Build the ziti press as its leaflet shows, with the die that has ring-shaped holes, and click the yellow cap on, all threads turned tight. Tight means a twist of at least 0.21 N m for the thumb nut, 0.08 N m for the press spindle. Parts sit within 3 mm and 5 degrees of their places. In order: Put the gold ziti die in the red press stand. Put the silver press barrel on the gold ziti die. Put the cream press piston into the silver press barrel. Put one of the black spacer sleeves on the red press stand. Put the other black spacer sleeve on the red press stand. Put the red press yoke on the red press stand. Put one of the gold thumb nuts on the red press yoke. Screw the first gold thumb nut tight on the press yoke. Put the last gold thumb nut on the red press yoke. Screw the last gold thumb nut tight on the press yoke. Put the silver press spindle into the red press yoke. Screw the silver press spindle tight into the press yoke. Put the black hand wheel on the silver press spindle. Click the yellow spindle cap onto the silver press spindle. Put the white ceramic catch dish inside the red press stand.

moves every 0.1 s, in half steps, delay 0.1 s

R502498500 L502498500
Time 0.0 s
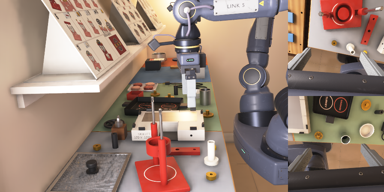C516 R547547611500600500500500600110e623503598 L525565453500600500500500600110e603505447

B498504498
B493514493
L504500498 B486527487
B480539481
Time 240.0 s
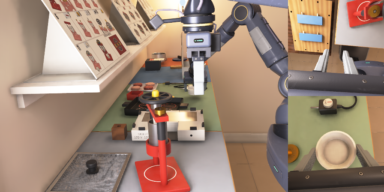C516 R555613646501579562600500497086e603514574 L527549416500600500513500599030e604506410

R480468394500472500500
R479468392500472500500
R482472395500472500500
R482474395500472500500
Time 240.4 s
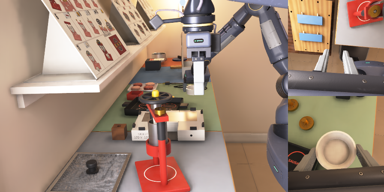C516 R551606623489579561598500518086e614507568 L527549416500600500513500599030e604506410

R482474393500470500500
R479476390500470500500
R479480392500470500500
R479482392500468500500
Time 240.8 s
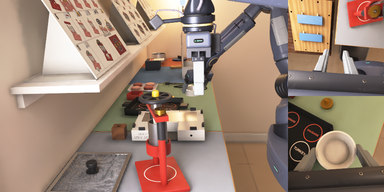C516 R546601600476578557592500539086e621505565 L527549416500600500513500599030e604506410

R481484391498468500500
R481488389498468500500
R481490389500468500500
R480492385500466500500
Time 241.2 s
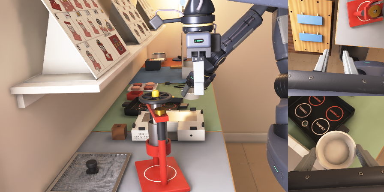C516 R542599577463579549580501559086e623504563 L527549416500600500513500599030e604506410

R480496387500466500500
R481498389500466500500
R482498387500464500500
R482498387500464500500
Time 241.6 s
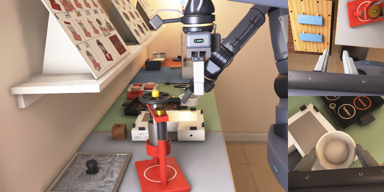C516 R537598553452578539563500578086e619503559 L527549416500600500513500599030e604506410

R482500387498466500500
R482502387498468500500
R482504385500468500500e456506472
R482508387500468500500e453508468
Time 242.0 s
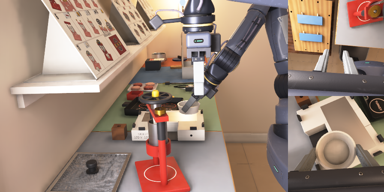C516 R533598529444579526542500591086e611504553 L527549416500600500513500599030e604506410

R483512389500468500500
R483514389498468500500
R483516391498472500500
R483518391500472500500
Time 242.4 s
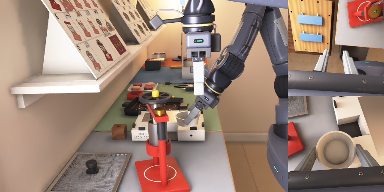C516 R529601505440579513520500598086e601506544 L527549416500600500513500599030e604506410

R486522392500474500500
R485524390498474500500
R485526390498474500500
R484526393500474502500
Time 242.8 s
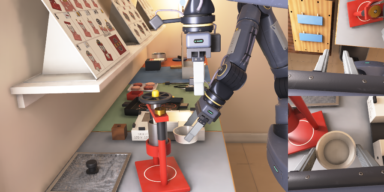C516 R525607481439579501502500600086e591512531 L527549416500600500513500599030e604506410

R482526403500476502500
R479526417498480500500
R473526449498488500500
R470524479
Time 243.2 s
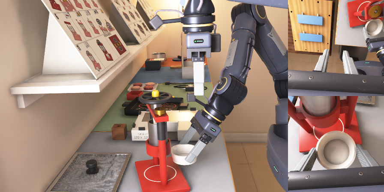C516 R520613461439579491486500599086e583519521 L527549416500600500513500599030e604506410

R480514495
hold
hold
hold
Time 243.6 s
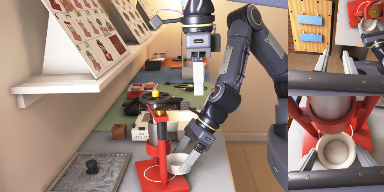C516 R517616460439579491485500599086e581521519 L527549416500600500513500599030e604506410

hold
hold
R501498504 L502498501
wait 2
R503498503
hold
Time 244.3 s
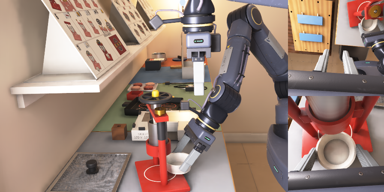C516 R517616460439579491485500599086e581521520 L527549416500600500513500599030e604506410

hold
R490500500
R475502498
R468504496
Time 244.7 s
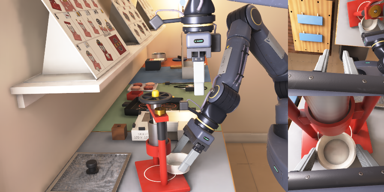C516 R514616460439579491485500599086e580522519 L527549416500600500513500599030e604506410

R468502496
R476502496
R483504498
R492504500
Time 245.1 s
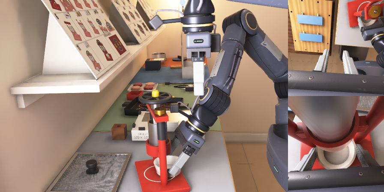C516 R508617459439579491485500599086e577525519 L527549416500600500513500599030e604506410

hold
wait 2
R502498501500500500510
R502498501500498500507
hold
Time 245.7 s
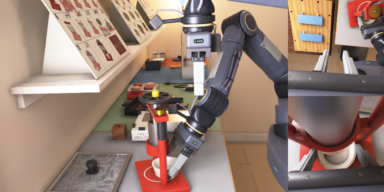C516 R508618459439579491484500599088e576525519 L527549416500600500513500599030e604506410

hold
R516498504
R541498508e512484507
R556498511
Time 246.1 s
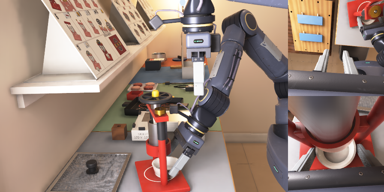C516 R511618459439579490484500599093e578524519 L527549416500600500513500599030e604506410

R559498512
R544498510
R522498505
hold
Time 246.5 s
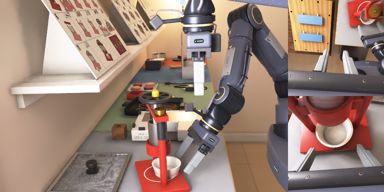C516 R520617461439579490484500599093e582520520 L527549416500600500513500599030e604506410

hold
hold
R502498501500502500460
R502498501500502500460
R502500501500500500460
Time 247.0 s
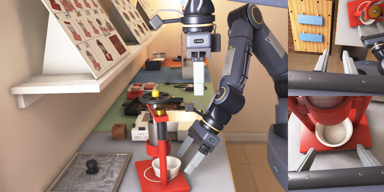C516 R520618461439579491485500599093e582520520 L527549416500600500513500599030e604506410

hold
R502498501500500500460
R502498501500500500469
hold
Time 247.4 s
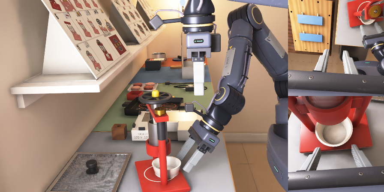C516 R520618461439579491485500599054e582520520 L527549416500600500513500599030e604506410

hold
hold
hold
R498498500
R489498499
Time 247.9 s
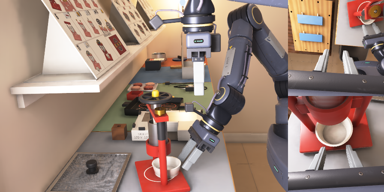C516 R520618461439579491485500599045e582520520 L527549416500600500513500599030e604506410

R483498498498498500500
R481498497
R481498497500498500500
R483498496
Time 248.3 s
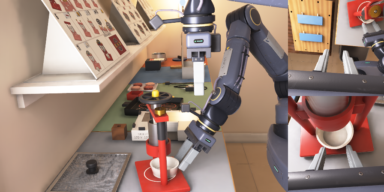C516 R516618460439579490484500599045e580522520 L527549416500600500513500599030e604506410

R487498497
hold
R500498502
hold
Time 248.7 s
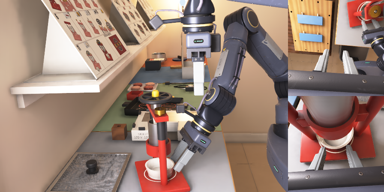C516 R513618459440579490483500599045e579523520 L527549416500600500513500599030e604506410

hold
R516484504
R529466507
R529438507
R521416511
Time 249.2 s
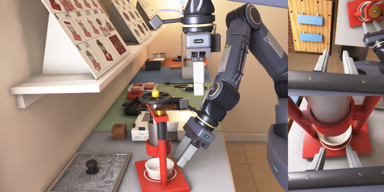C516 R517611460439579490483500599045e583519523 L527549416500600500513500599030e604506410

R516412533
R515420560
R514434581500500500500
R513444587
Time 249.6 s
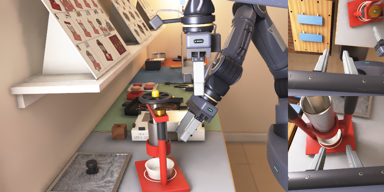C516 R520594471439579489483500599045e591511536 L527549416500600500513500599030e604506410

R511458576
R509472551
R506486525
R502494510
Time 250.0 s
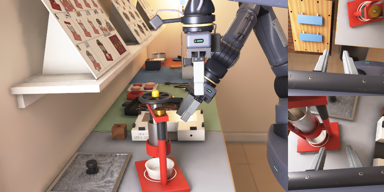C516 R522588483439579489483500599045e599507546 L527549416500600500513500599030e604506410

hold
hold
hold
hold
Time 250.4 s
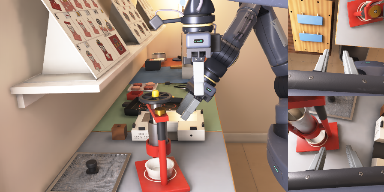C516 R522588483439579489483500599045e599507546 L527549416500600500513500599030e604506410

hold
hold
hold
hold
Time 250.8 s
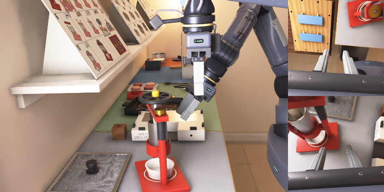C516 R522588483439579490483500599045e599507546 L527549416500600500513500599030e604506410

done
